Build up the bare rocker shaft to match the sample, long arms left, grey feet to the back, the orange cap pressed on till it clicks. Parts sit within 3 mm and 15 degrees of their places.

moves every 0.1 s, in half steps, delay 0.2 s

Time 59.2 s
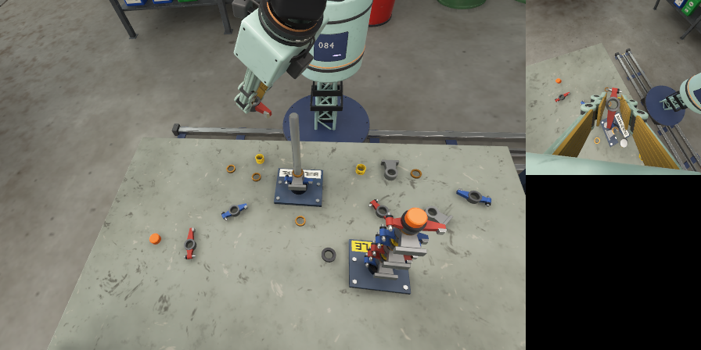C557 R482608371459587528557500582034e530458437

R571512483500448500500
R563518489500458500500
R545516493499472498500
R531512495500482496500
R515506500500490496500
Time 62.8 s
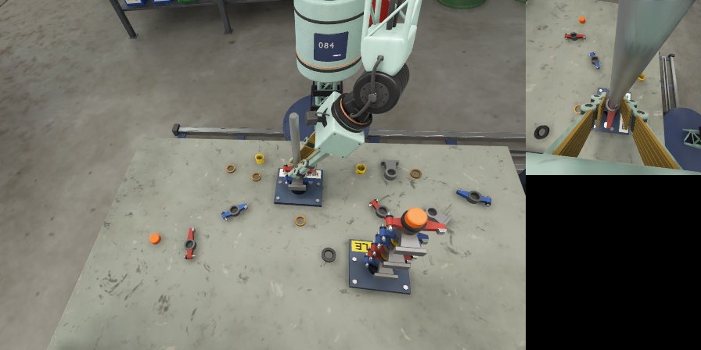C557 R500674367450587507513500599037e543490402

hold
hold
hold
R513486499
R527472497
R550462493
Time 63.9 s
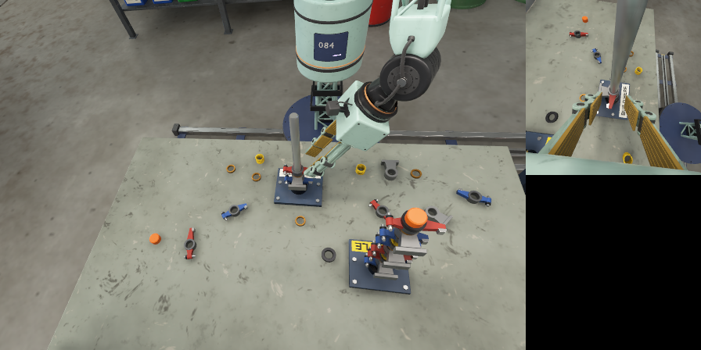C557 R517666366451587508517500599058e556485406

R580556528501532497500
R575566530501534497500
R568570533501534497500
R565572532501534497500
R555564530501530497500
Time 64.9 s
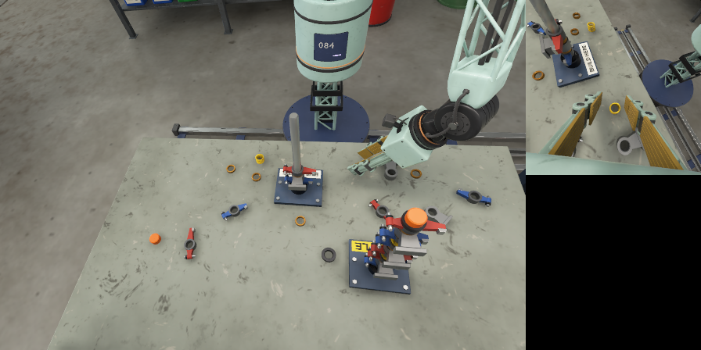C557 R550691379459586530560501580058e576508393

R500500500499502498500
hold
R500504500
R501516497
R501530497
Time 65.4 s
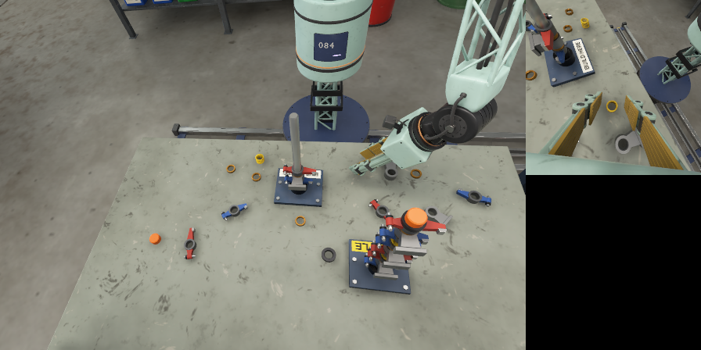C557 R551692379460587531562500579058e575509393

R501534497
R502530499
R502520499
R500512500
hold
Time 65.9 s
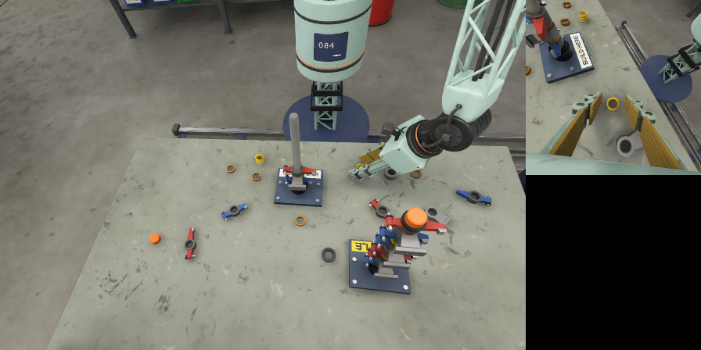C557 R551699379460586531562500579058e576515389

hold
hold
R500500500500500500460
R500502500500500500460
R500500500500500500460
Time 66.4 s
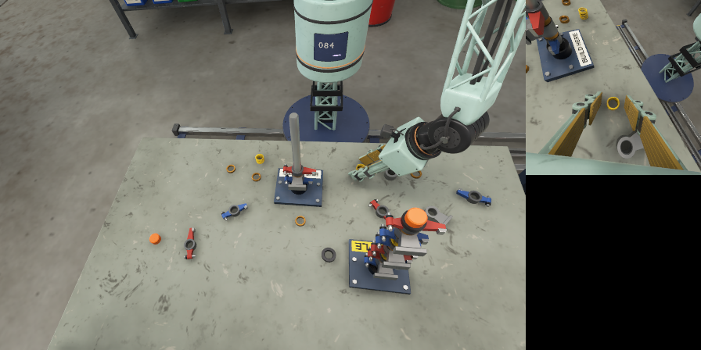C557 R551700379460587531562500579058e576515389

R500500500500500500460
R500500500500500500460
R500500500500500500471
hold
hold
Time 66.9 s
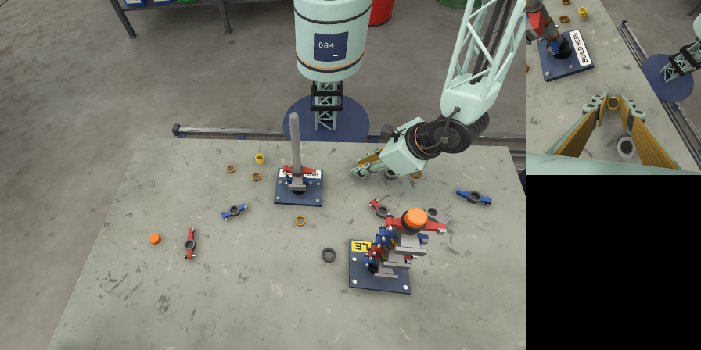C557 R551700379460587531562500579029e576515389

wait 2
R500486500
R500466500
R500442500
R499426498
R494408496502500499500
R485396491503496501500
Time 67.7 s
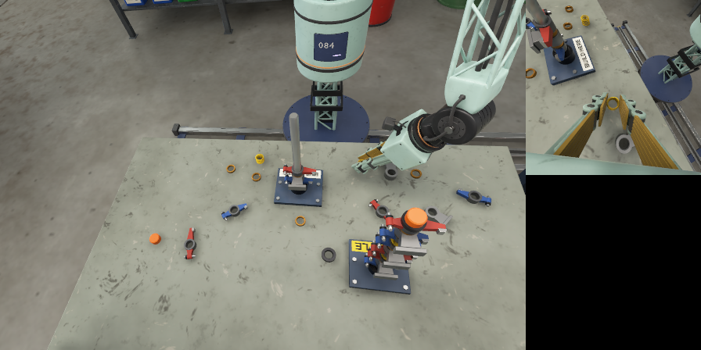C557 R551690379461587530561501579029e575506394

R476392485503494501500
R470394478503494503500
R464396474503492503500
R462398473503490503500
R459400472503488503500
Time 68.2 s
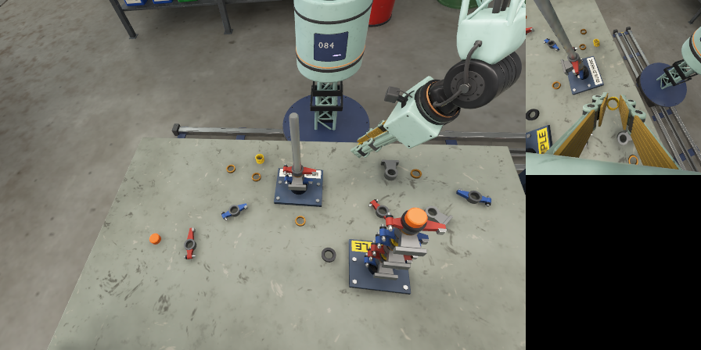C557 R544660374460587527556500583029e568486408

R456402471502488504500
R454402470502488504500
R452402471502488504500
R448404471502488504500
R444406473500488504500
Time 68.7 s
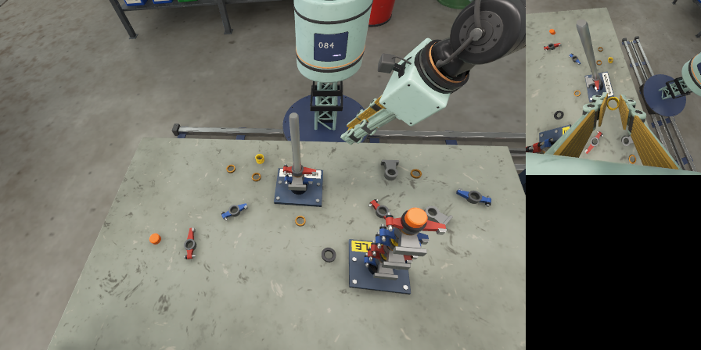C557 R533634366457587523547499588029e560471421

R440408474500488504500
R432412480500490504500
R422424491500492504500
R412440504500494504500
R417468515502498504500
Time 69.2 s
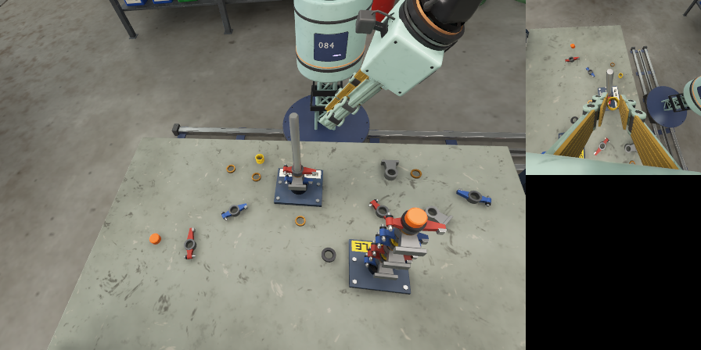C557 R518613362455587519540500592029e550460433

R429492523
R447506519
R465508516
R484504507501502502500
R495502502
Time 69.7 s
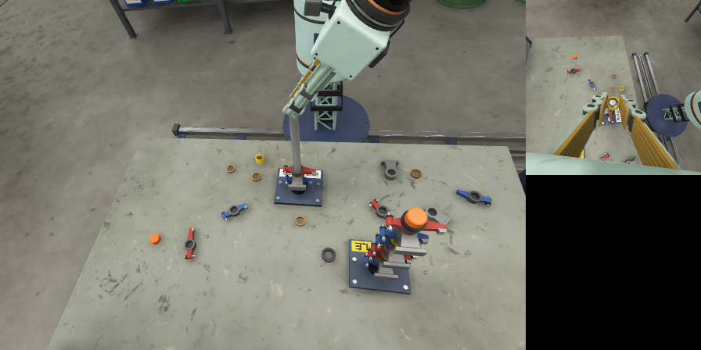C557 R501610366454587519539500592029e542457437

hold
hold
R500508500
R500514500
R499518498
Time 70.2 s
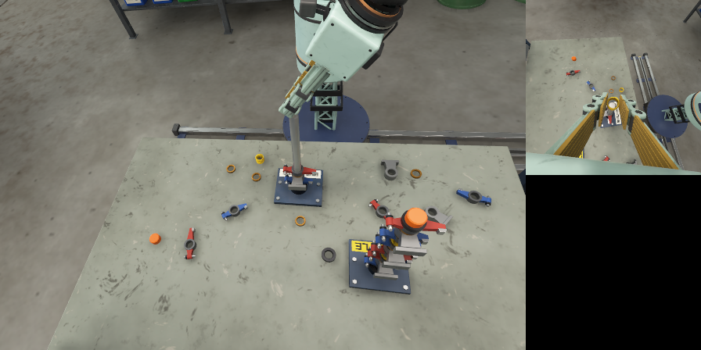C557 R500611367454587520540500592029e542457436

R502518499
R502522499
R500526500
R500536500
R500548500
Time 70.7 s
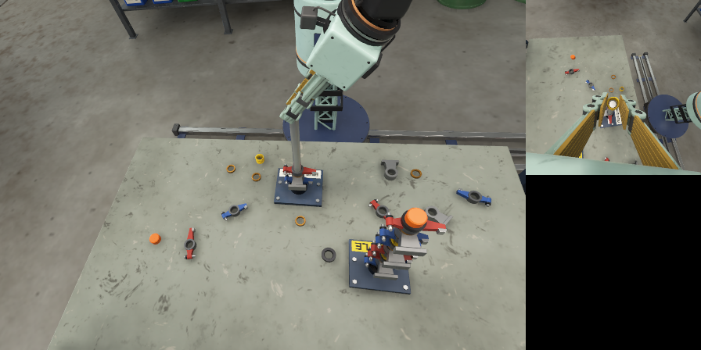C557 R501617366454586520540500592029e542460433

R500566500
R500580500
R500586500497498499500
R500586500
R501584502
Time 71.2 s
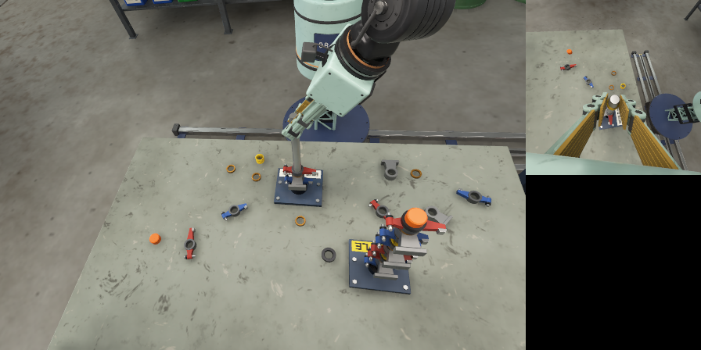C557 R500636367454586521540500592029e541468422

R500584500
R500584500
R500584500
R502580499
R502570499
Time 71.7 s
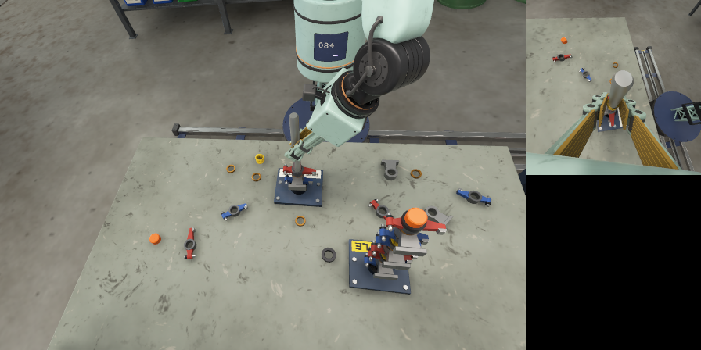C557 R500656367454586520540500592029e541482409

R500552500
R501536502
R501518502
R500508500500500500529
R500502500
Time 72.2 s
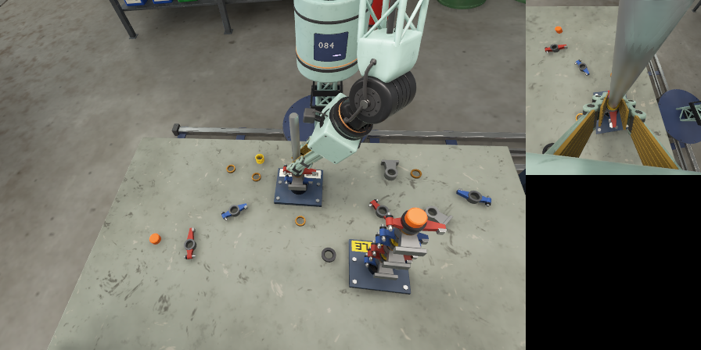C557 R501669367454587519539500592029e541490402

hold
hold
hold
hold
hold
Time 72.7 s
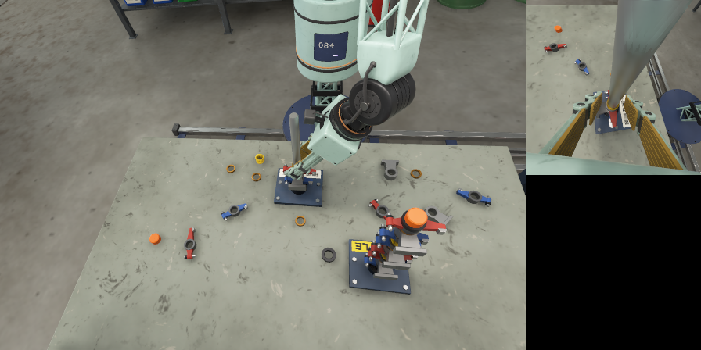C557 R501669367454586520539500592058e541490402

hold
R511486495
R524472489
R546462480
R562466472
R578478465500504500500
R589494464500510500500
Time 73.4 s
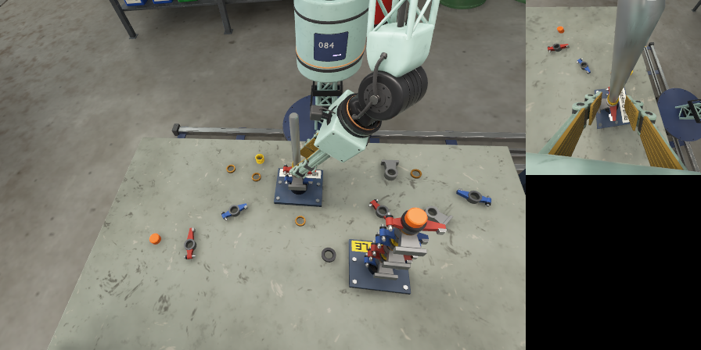C557 R507664364454587519539500592058e547487404

R593520463500516500500
R589538464500522500500
R583554465502524499500
R579562467499526498500
R576570468499528498500
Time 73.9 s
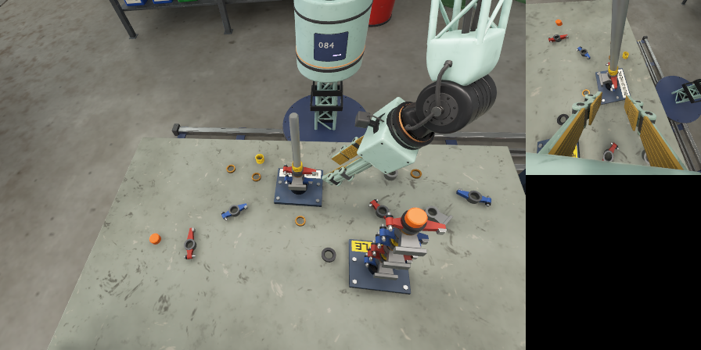C557 R530666355456586525551501586058e561497397

R572572470497528497500
R569574469497528497500
R568572470497530497500
R559566471498528496500
R548554476498524496500
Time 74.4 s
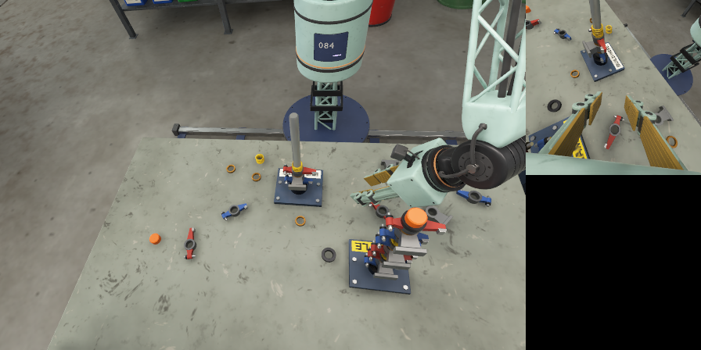C557 R550683347463586535570502571058e570519386

R534538483498518496500
R523528488498514496500
R508514494
R502506499
hold
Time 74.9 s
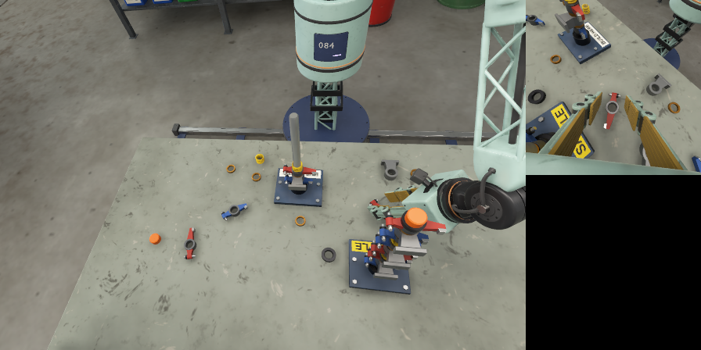C557 R560694342470586541582501558058e572531381

R498500501499500498500
hold
R499502498
R501516497
R501530497
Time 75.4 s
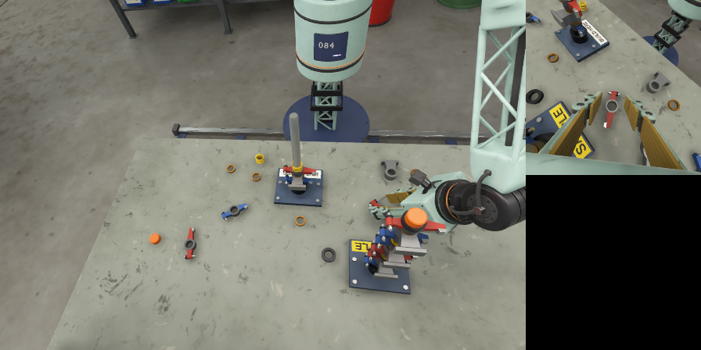C557 R560695342471587541582500557058e571530381

R499532498
R499520498
R500510500
hold
hold
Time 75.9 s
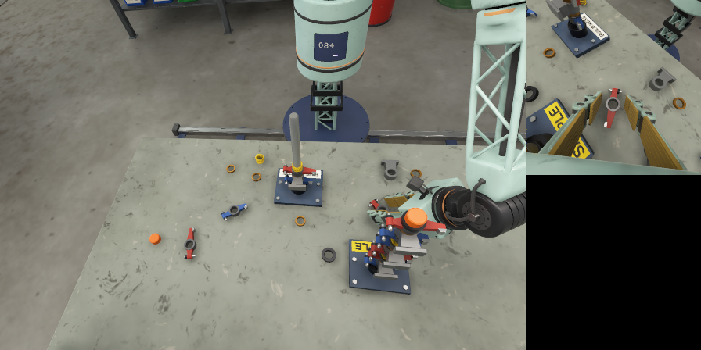C557 R560700341471586541582500557058e571535379

R499500498500500500460
R500500500500500500460
R500500500500500500460
hold
R500500500500500500460
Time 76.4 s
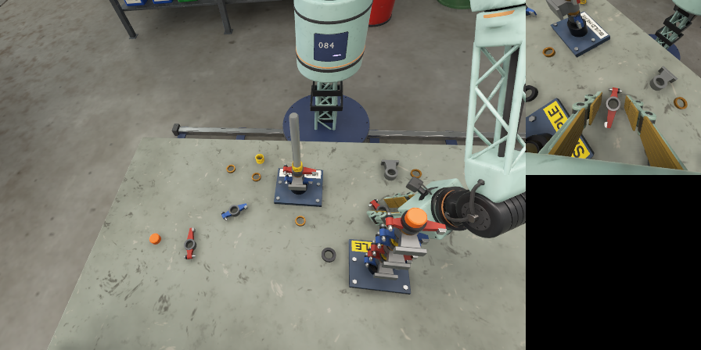C557 R560701341471586541582500557054e571535379

R500500500500500500465
hold
hold
R500486500
R500466500
R500442500
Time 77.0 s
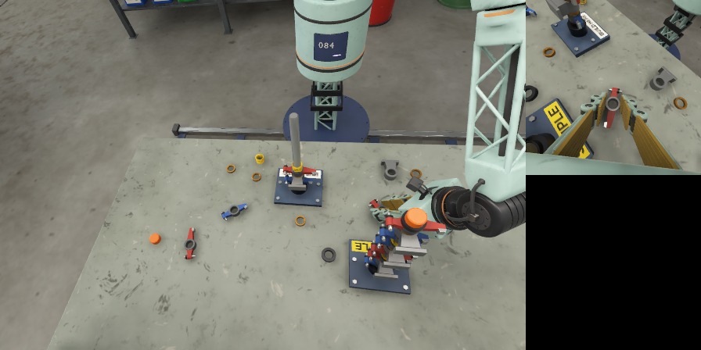C557 R560699341471586541582500557034e571535379

R500424500
R496404500501494502500
R487394501501486502500
R477392504502480504500
R466394502503478503500
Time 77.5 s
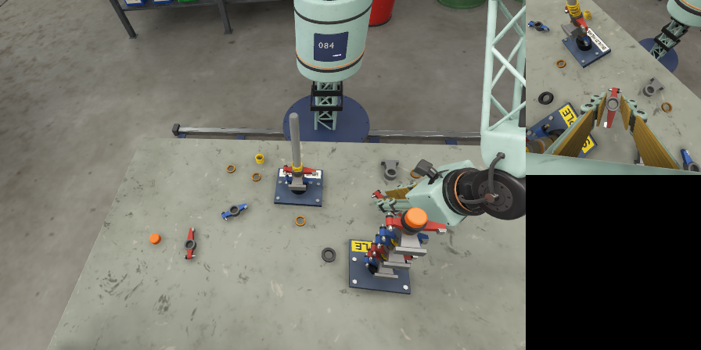C557 R559679341469587538579501561034e571518387

R456398500505476502500
R449402499505474502500
R443404499505474502500
R441406500505472502500
R438408504503472501500
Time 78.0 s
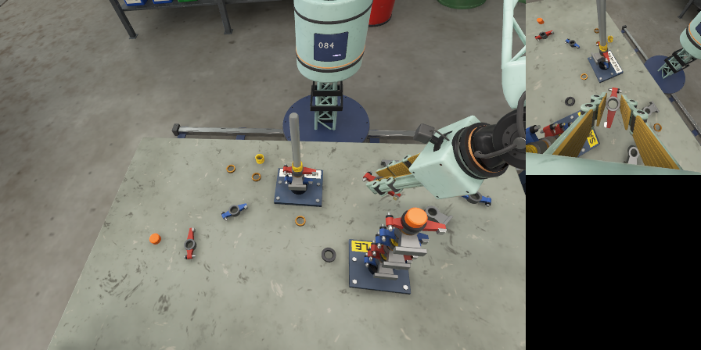C557 R547653341462587531563500577034e566497398

R437408506501472502500
R435408512501474502500
R434412514502474504500
R433414517502474504500
R431416522502474504500
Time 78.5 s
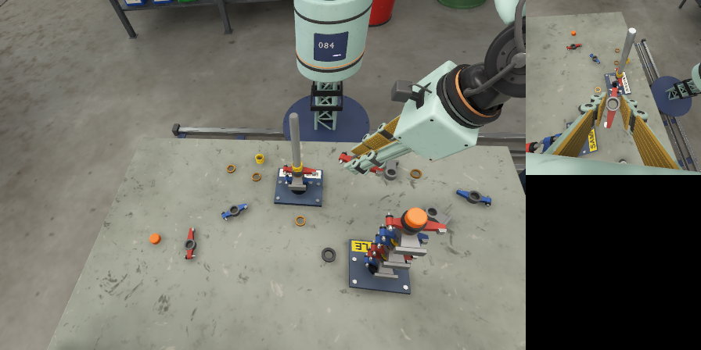C557 R531629344455587521542499591034e558478413

R429418532502476504500
R428426541502478504500
R428442554502480504500
R430462564502482504500
R440486566501486502500
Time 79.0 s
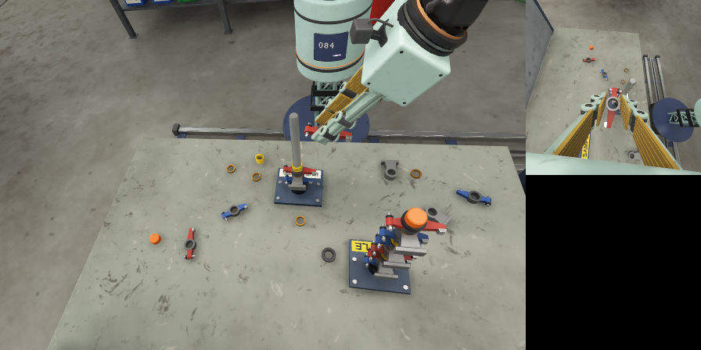C557 R510609354450586510520500598034e549460433

R454502560502492499500
R469510544502496499500
R480510529502498499500
R491506515
hold
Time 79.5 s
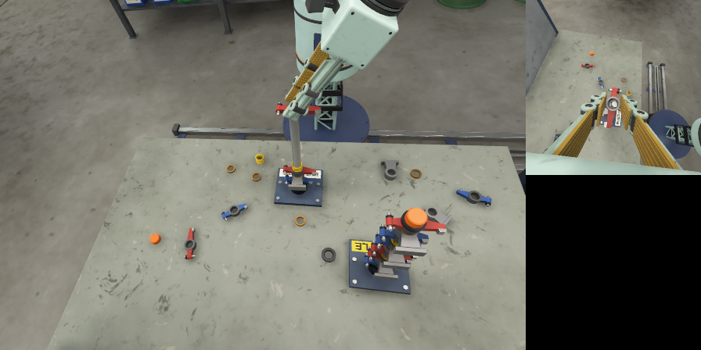C557 R501610367450587506513500599034e543453444

hold
hold
R500506500
R500512500500498500500
R500518500
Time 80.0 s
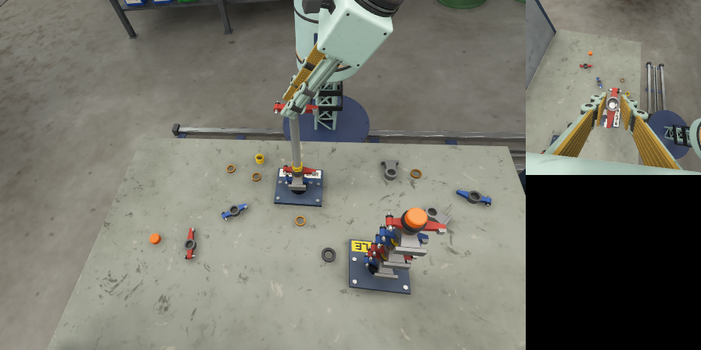C557 R501610367450587507514500599034e543453443

R501518502
R500520500
R500524500
R500536500
R500548500
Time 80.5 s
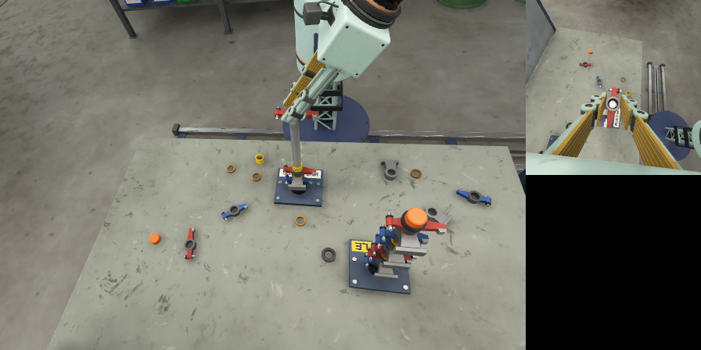C557 R500616367450586507513500599034e543455440

R500564500
R502578499
R500590500
R500594500
R500596500
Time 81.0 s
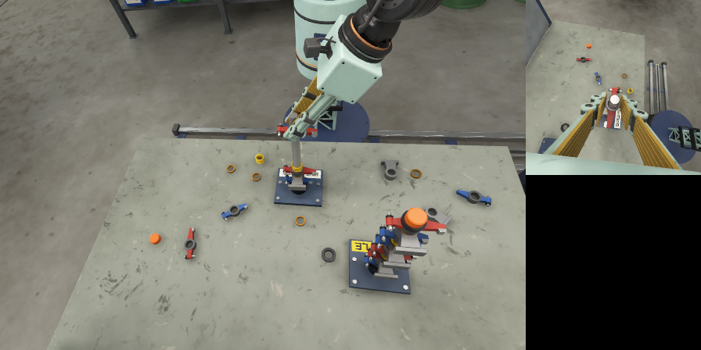C557 R500634367450586507513499599034e543464427

R500596500
R501586502
R501572502
R501552502
R500534500
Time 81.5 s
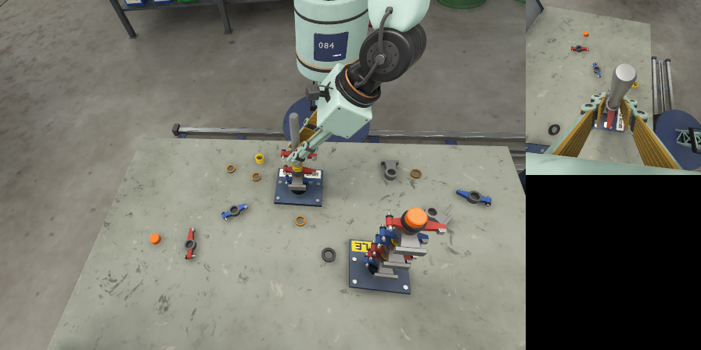C557 R500659367450586507513500599034e543479412

R500516500
R500508500499500498523
hold
hold
hold
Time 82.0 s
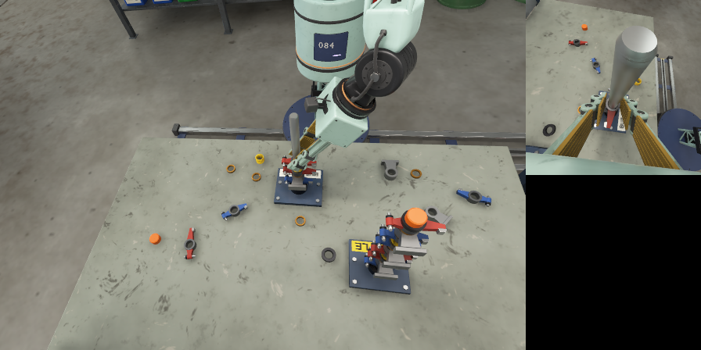C557 R500663367451587507513500599052e543482409

hold
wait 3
R511486500
R527472497
R550462493
R568464489
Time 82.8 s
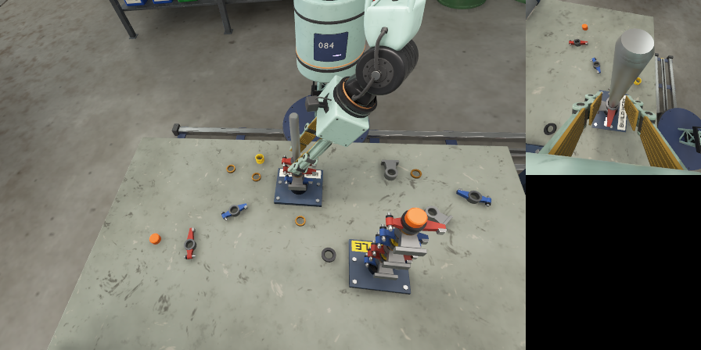C557 R503660366451587506513500599058e544480411

R591472492501504502500
R605482495500508500500
R613500498502512499500
R613514502502516499500
R612534505502520499500
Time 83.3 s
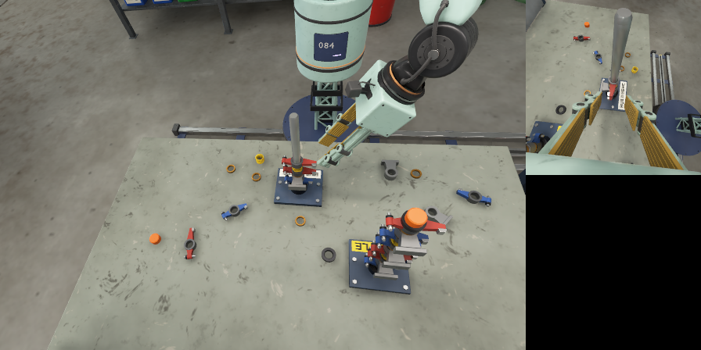C557 R529654365450586509518501598058e561477414

R608544506501522497500
R603552511501522497500
R600558512501522497500
R600562512501522497500
R597564511500522496500
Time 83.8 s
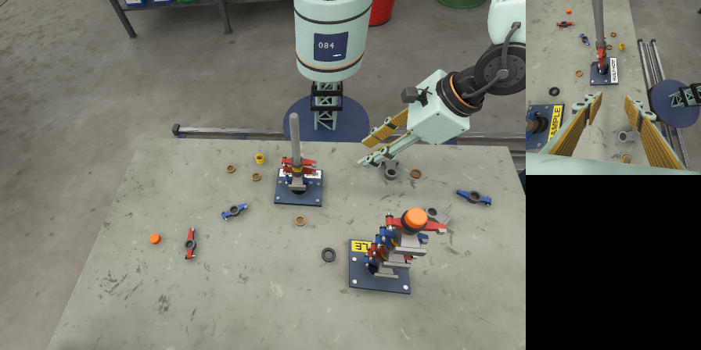C557 R557666368452586518537501593058e579489408

R595566512500522496500
R593570511500522496500
R589576513500522496500
R583578513500522496500
R569572508500518496500
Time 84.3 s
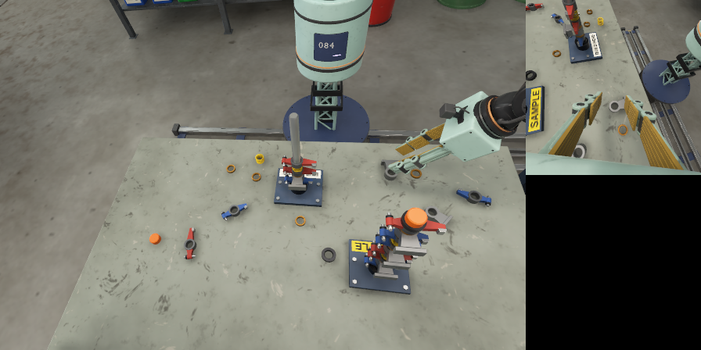C557 R579682371456586526552501585058e596506401

R553562507500514496500
R536546506498510495500
R523534503498506495500
R511518500
hold
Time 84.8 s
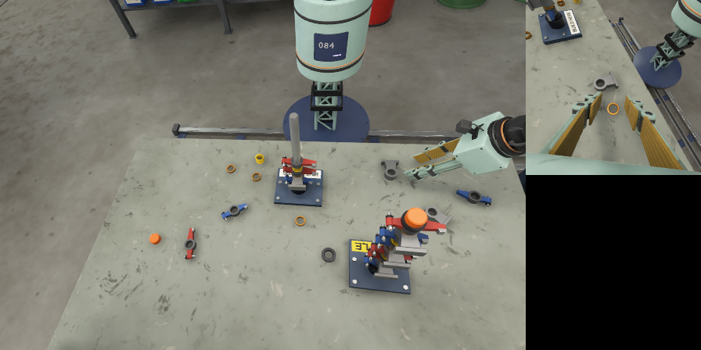C557 R592696373459586531561501579058e604519396

R498502501499502498500
R500500500
hold
hold
R502508499
R503518497
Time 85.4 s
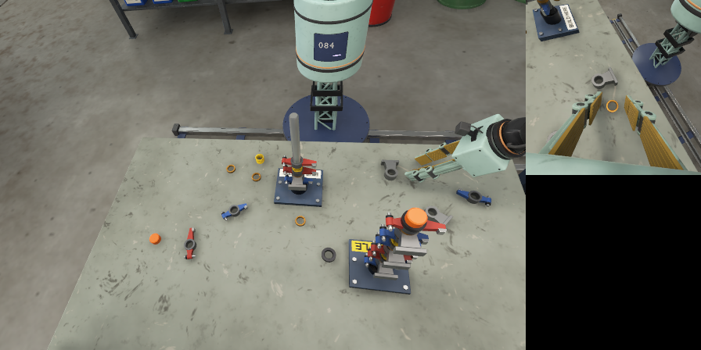C557 R592697373460587531562500579058e604519396

R501518497
R500512500
hold
R500502500
R500500500
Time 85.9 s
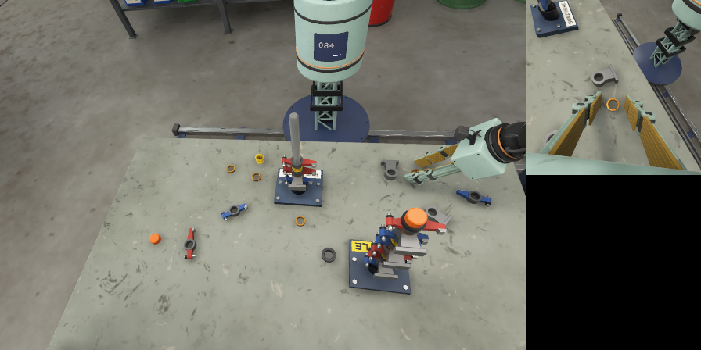C557 R593700372460586531562500578058e604522395

R500500500500500500460
R500500500500500500460
R500500500500500500460
hold
R500500500500500500460
R500500500500500500465
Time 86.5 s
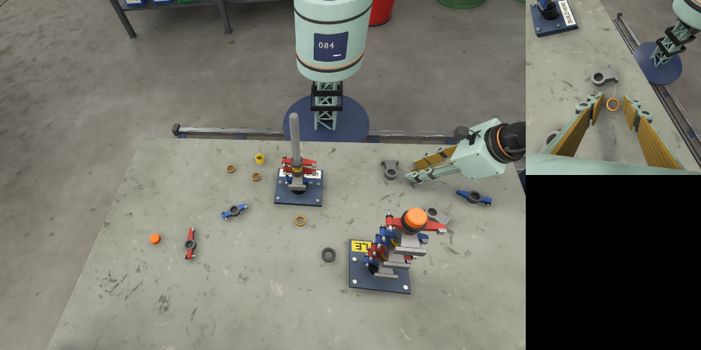C557 R593700372460586531562500578031e604522395

hold
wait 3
R500484500
R500466500
R500442500
R498428501
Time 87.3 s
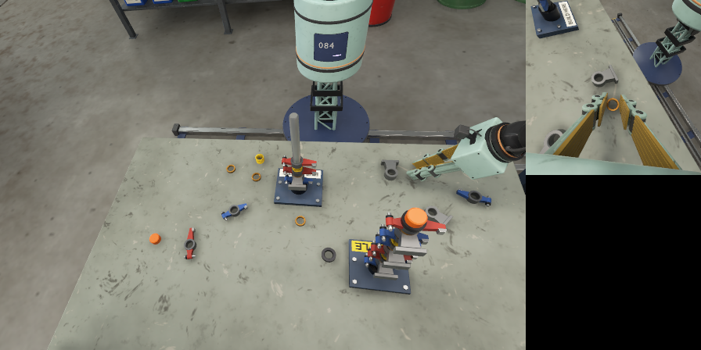C557 R593696372461587530562501579031e604519396

R488408499502496499500
R475400498503494501500
R457400497503490501500
R444406497503488503500
R432412495503484503500
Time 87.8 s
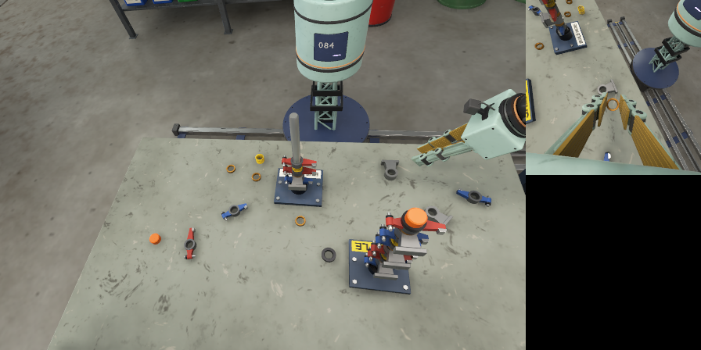C557 R588674372460588528558500581031e597500406

R428416495503482503500
R421420496502482504500
R419422495502480505500
R416424494502480505500
R414428495502480505500
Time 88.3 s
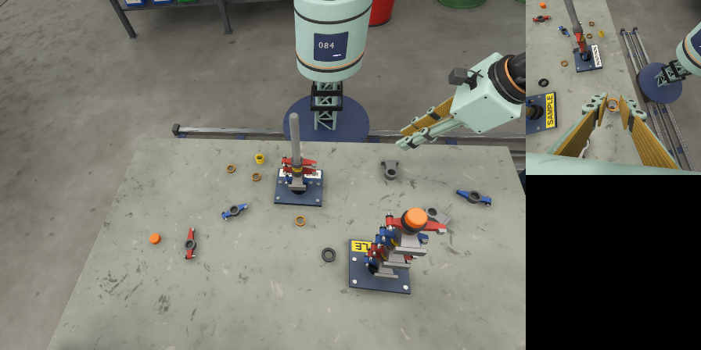C557 R569652371457588522544499590031e583481416

R414428495500480504500
R414428495500478504500
R414428495500478504500
R412432494502478504500
R410432494502478504500
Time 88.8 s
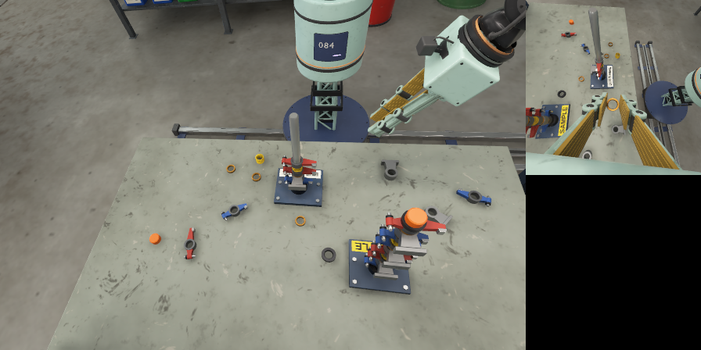C557 R545631369453587512525500597031e569466428

R410432494500478504500
R411434496500478504500
R406438496500478504500
R403444493500478504500
R401452494498476505500
